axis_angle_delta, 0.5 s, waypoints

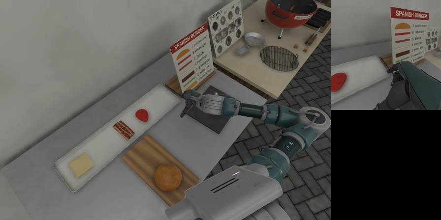R 462 -348 123, 33 31 -89, 72 -69 3, 67, tips 15 -9 124, 15 102 125, 6 44 74, -10 41 66, -21 39 60. Base. Camera 127 94 878, 40 -40 -83, -66 -75 4

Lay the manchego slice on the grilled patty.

position: 6.3 19.1 -1.3; rotation: 0.07 0.00 1.00 18.8; thumb: 0.0 0.1 0.0; index: 0.0 0.0 0.0; middle: 0.0 0.0 0.0; little: 0.0 -0.1 0.0
base: 0.0 0.0 0.0
